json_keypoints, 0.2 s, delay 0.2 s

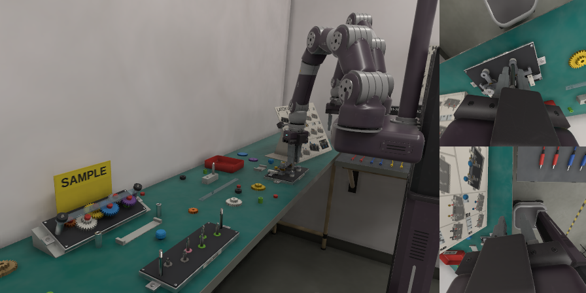R 238 -452 177, 0 0 -100, -98 -18 0, 31. L 318 -86 88, 0 0 -100, 56 83 0, 19. Base. Camera -48 1174 450, 48 -84 -24, -86 -51 4
{"right": {"points": [238.6, -451.9, 296.8, 263.4, -447.5, 176.8, 213.1, -456.9, 176.9]}, "left": {"points": [317.9, -86.0, 208.0, 328.9, -69.6, 88.0, 307.2, -102.1, 88.0]}, "base": [0.0, 0.0, 0.000]}

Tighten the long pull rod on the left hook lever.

{"right": {"points": [238.7, -452.0, 296.7, 263.5, -447.6, 176.6, 213.1, -457.0, 176.8]}, "left": {"points": [318.5, -86.3, 206.6, 317.8, -66.5, 86.7, 318.6, -105.5, 86.6]}, "base": [0.0, -0.2, 0.000]}
